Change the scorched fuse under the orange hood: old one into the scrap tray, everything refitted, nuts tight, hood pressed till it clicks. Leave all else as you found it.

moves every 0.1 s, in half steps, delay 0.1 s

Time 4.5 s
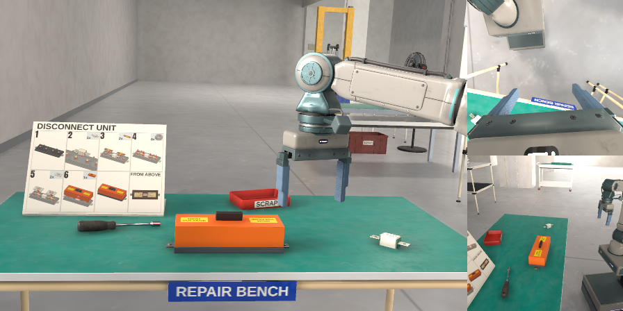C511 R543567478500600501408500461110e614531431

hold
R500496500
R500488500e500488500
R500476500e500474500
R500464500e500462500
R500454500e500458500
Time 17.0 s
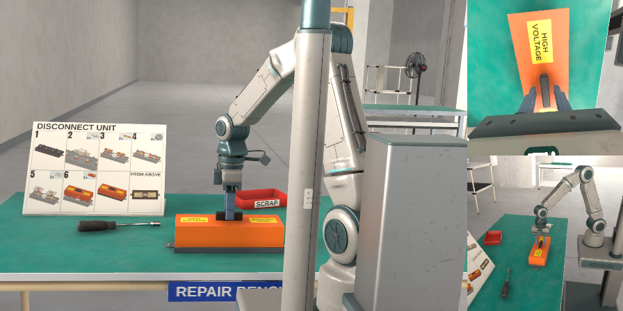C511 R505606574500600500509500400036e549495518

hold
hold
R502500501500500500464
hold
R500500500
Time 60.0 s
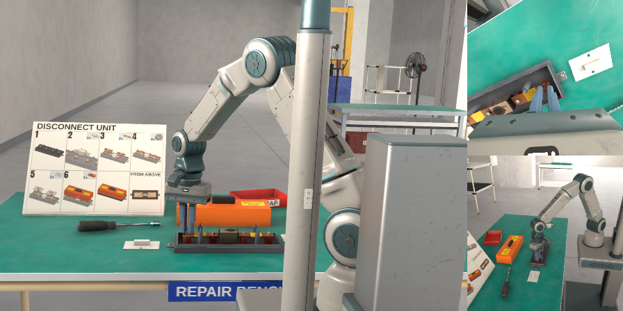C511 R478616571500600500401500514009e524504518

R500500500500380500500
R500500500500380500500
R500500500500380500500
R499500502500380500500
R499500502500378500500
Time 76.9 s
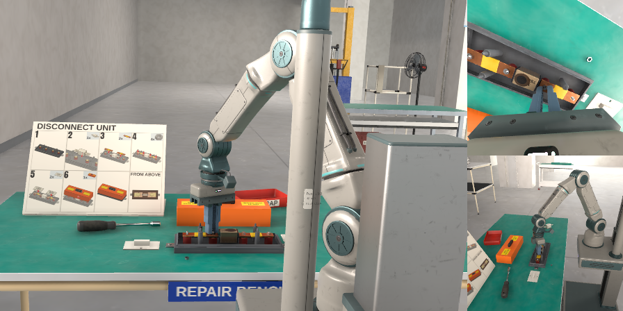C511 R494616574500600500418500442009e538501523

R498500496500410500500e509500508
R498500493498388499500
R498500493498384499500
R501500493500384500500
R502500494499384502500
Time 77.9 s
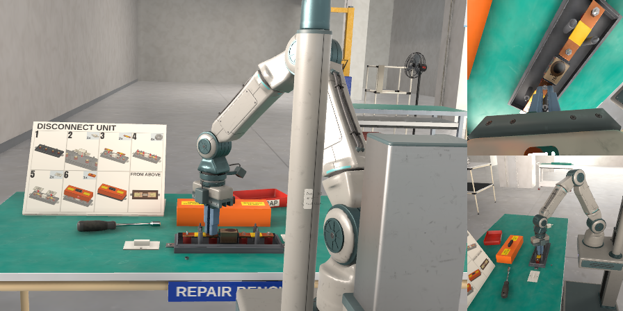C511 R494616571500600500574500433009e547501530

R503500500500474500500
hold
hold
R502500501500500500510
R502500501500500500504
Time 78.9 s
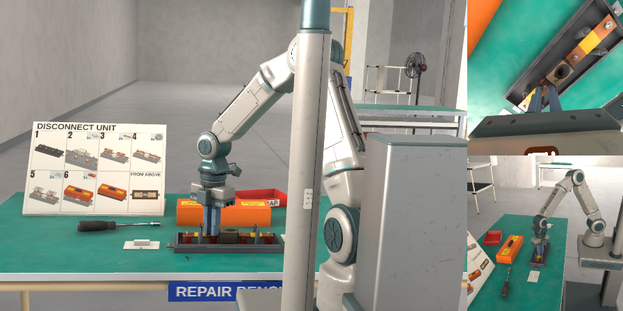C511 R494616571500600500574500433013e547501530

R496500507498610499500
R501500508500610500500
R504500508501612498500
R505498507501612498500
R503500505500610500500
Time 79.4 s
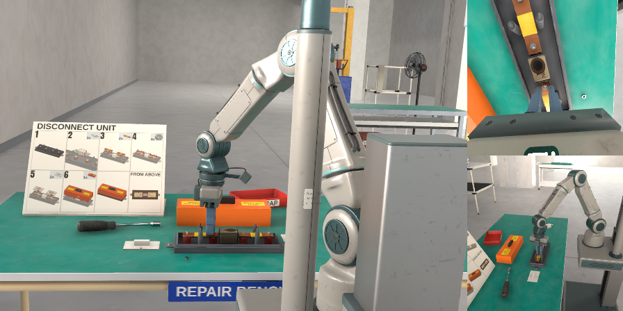C511 R493616573500600500483500401013e541501526

R505500504500604500500
R505500504500576500500
R502500501500542500487
R503500500500518500500
hold
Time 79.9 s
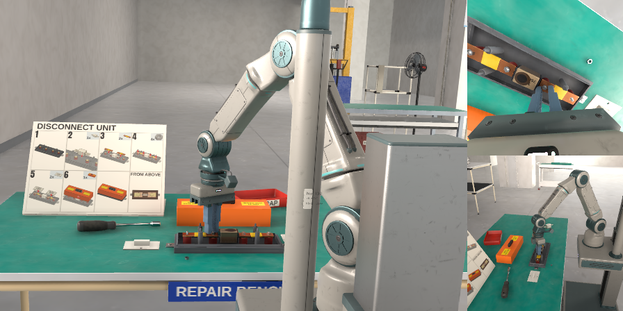C511 R494616574500600500420500440009e538501523

hold
R501500498500490500500
R500500497500452500500
R500500494500410500500
R498500493498388499500
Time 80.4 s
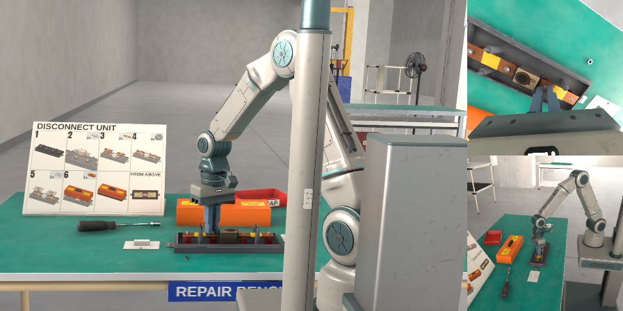C511 R494616574500600501427500432009e538501524

R499500492498384499500
R501500493500384500500e517500511
R504500493500384500500
R504500493500384500500
R505500494500384500500
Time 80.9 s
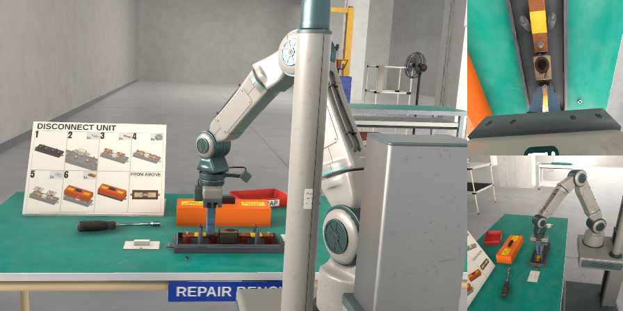C511 R493616572500600501520501402009e543501527

R507500495500384500500
R505500497500392500500
R504500498500430500500
hold
R502500501500496500500
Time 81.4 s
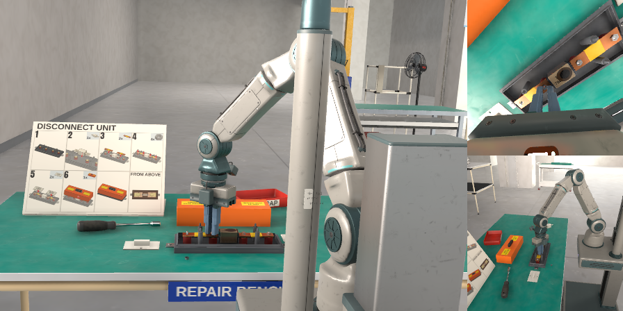C511 R494616571500600500590500457009e549501531

hold
hold
R502500501500500500510
R502500501500500500504
R502500501498508499500
R498500499500546500500
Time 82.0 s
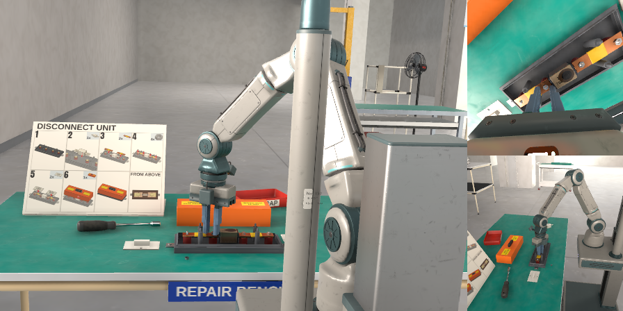C511 R494616571500600500591500459012e549501531

R493500499501586498500
R492498501501606498500
R493498505500610500500
R498500509500610500500
R501500508500610500500
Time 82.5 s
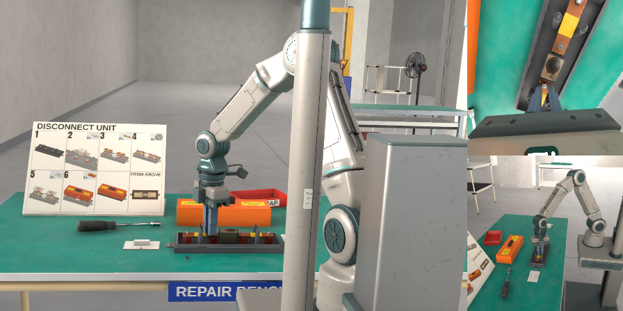C511 R493616572500600500542500409013e544501528

R504500508498612499500
R505500507500612500500
R506500505500610500500
R505500504500604500500
R505500504500576500500
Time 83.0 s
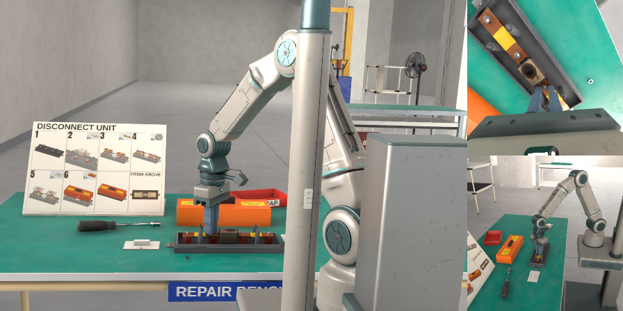C511 R494616573500600500446500416013e539501525

R503500503500542500487
R503500500500518500500
hold
hold
R501500498498490499500
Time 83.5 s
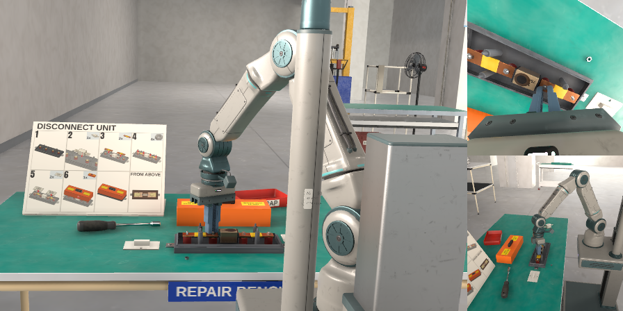C511 R494616574500600501418500443009e538501523

R500500497498452499500
R500500494500410500500
R498500493500390500500
R499500492500384500500
R501500493498382499500e517500511
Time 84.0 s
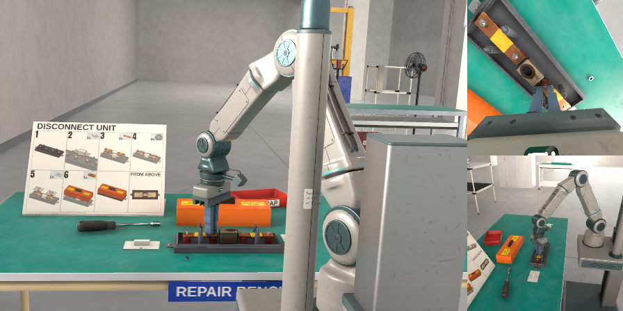C511 R493616573500600501458500409009e540501525

R502500491500384500500
R504500493500384500500
R505500494500384500500
R507500495500384500500
R507500495500392500500
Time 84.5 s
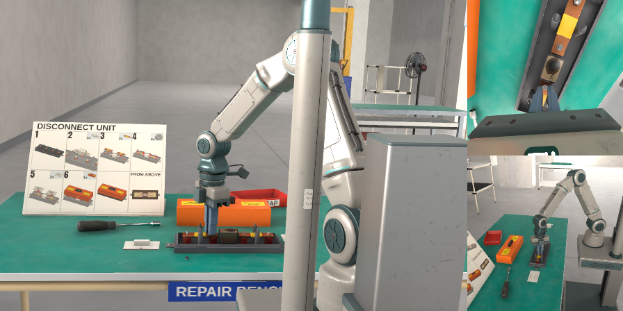C511 R494616572500600501558500419009e545501529

R504500498498430499500
R503500500498472499500
hold
hold
R500500500500500500510
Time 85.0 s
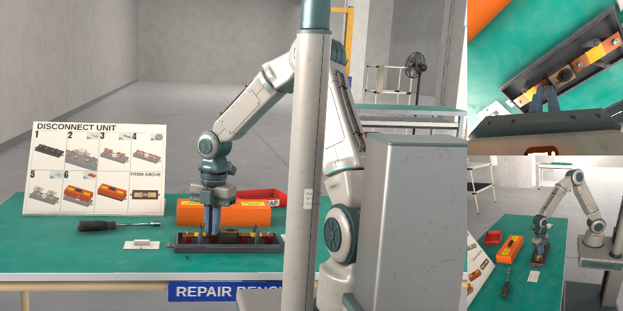C511 R494616571501600500591499459009e549502531

R500500500500500500504
R504500498500508500500
R500500500500546500500
R493500499500586500500
R492498501501606498500
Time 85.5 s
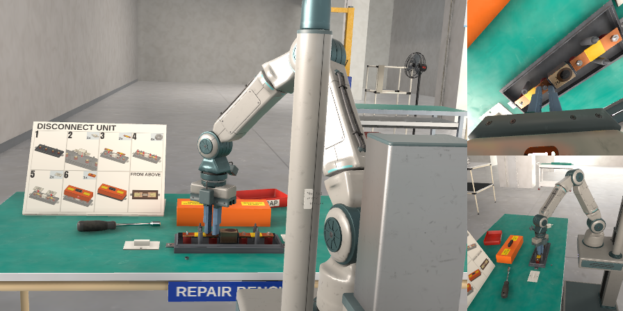C511 R494616571500600500585500447013e548501531

R493498505501610498500
R498500509500612500500
R502500510500612500500
R504500508500610500500
R503500505500610500500
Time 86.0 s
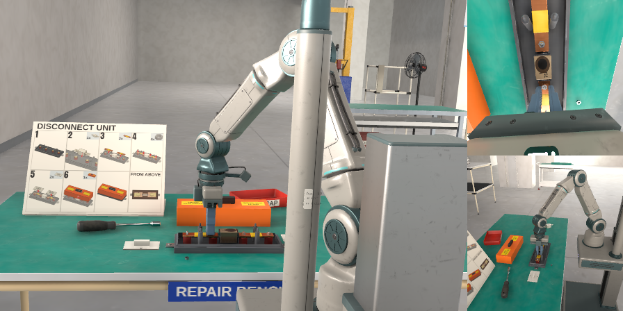C511 R493616572500600500503500400013e542501527

R505500507500610500500
R506500505500606500500
R505500504500576500500
R502500501500542500487
R503500500498518499500
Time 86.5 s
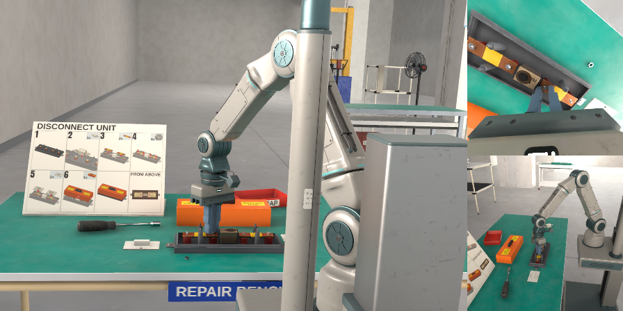C511 R494616574500600500423500436013e538501523

hold
hold
R501500498500490500500
R501500496500452500500
R498500493500410500500
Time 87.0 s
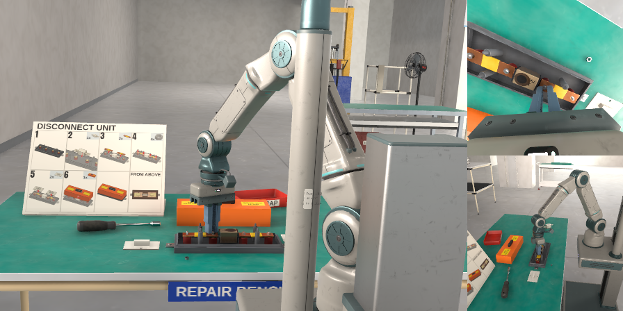C511 R494616574500600500419500441009e537501523

R498500493500388500500
R499500492500384500500
R502500491498382499500
R502500491498382499500e517500511
R504500493498382499500
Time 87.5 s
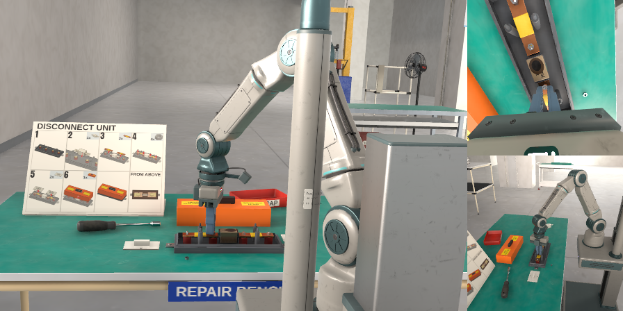C511 R493616573500600501499501400009e542501527

R505500494499382502500
R505498494499384502500
R507498495500392500500
R504498498500430500500
R503500500500472500500
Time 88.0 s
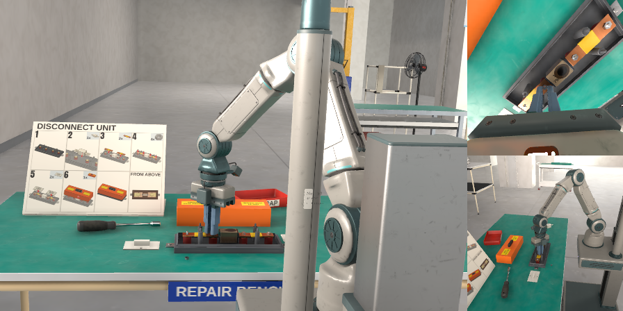C511 R494616571500600500585500448009e548501530

hold
hold
R500500500500502500510
R500500500500502500504
R500500500500508500500
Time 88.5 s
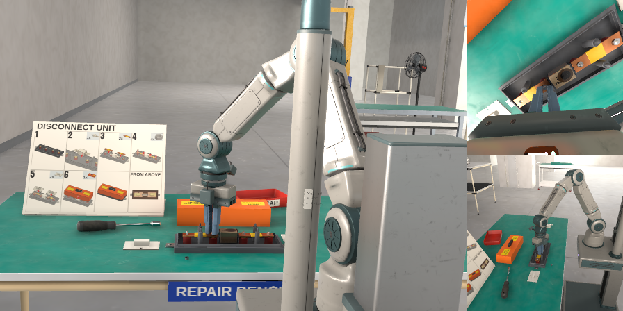C511 R494616571500600500591500458010e549501531

R501500498498544499500
R497500497498584499500
R492498501501608498500
R493500505501612498500
R498500509500610500500
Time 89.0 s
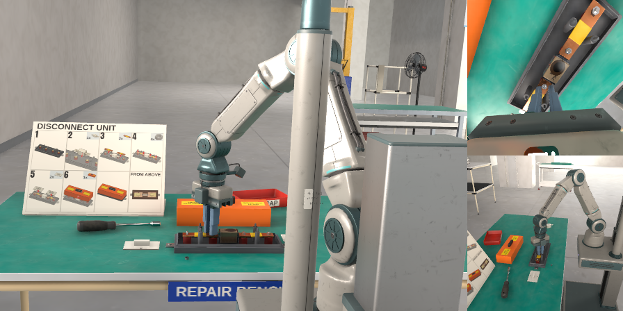C511 R493616571500600500559500420013e545501529

R502500510500610500500
R504498508500612500500
R505500507500612500500
R506500505500610500500
R505500504500604500500
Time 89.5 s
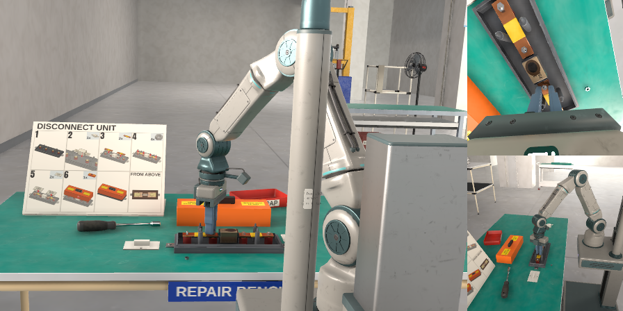C511 R494616573500600500464500407013e540501525

R503500503500576500500
R503500503500542500487
R502500501498518499500
R503500500
hold
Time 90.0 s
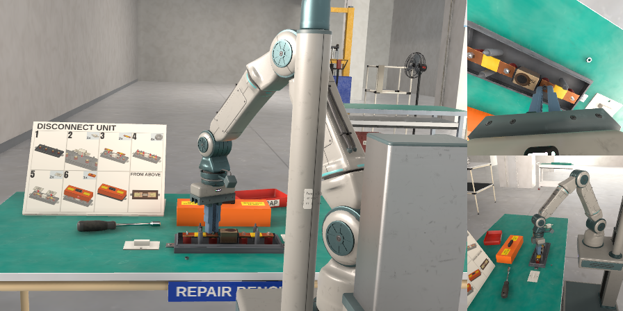C511 R494616574500600500418500442009e537501523

R501500498500490500500
R500500497500452500500
R498500496500412500500
R498500493500390500500
R499500492500384500500
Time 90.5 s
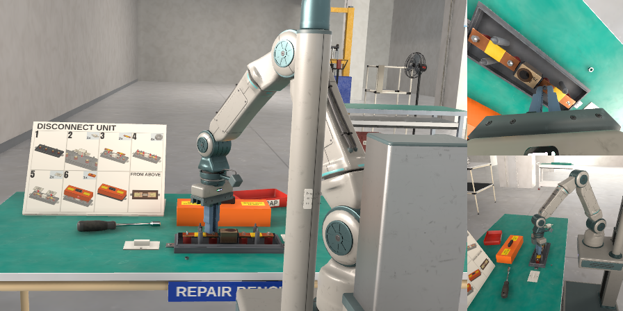C511 R494616574500600500441500420009e539501524

R501500493500384500500
R502500491500384500500
R504500493500384500500e517500511
R504500493498384499500
R505500494498384499500
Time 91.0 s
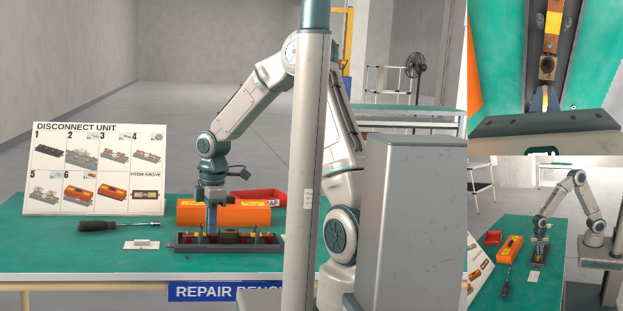C511 R493616572500600501540501408009e544501528

R505500494499392502500
R503500497499430502500
R501500498
R500500500500496500500
hold
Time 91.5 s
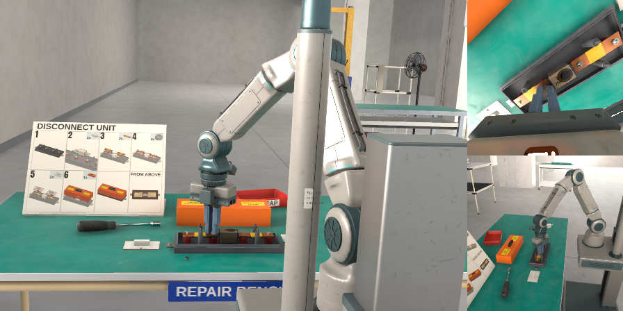C511 R494616571500600500591500458009e548501531

R500500500500500500510
R500500500500500500504
R500500500500508500500
R498498499500546500500
R494500500500586500500
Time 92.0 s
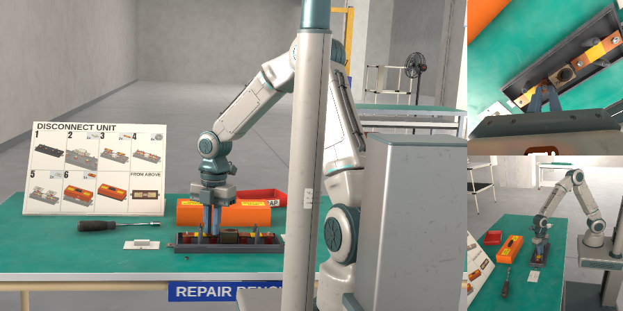C511 R494616571500600500589500454013e548501531

R493500502500606500500
R495500506500610500500
R498498509500610500500
R501498508500610500500
R504500508498612499500
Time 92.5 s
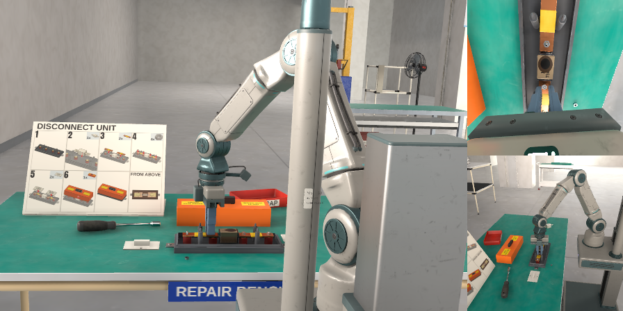C511 R493616572500600500514500401013e543501527

R505500507498612499500
R505500507501610498500
R505500504501604498500
R503500503500576500500
R502500501500542500487
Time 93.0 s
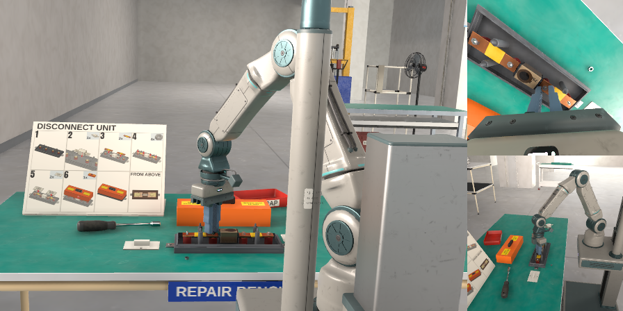C511 R494616574500600500426501433013e538501524

R503500500500518500500
hold
hold
R501500498500490500500
R500500497500452500500
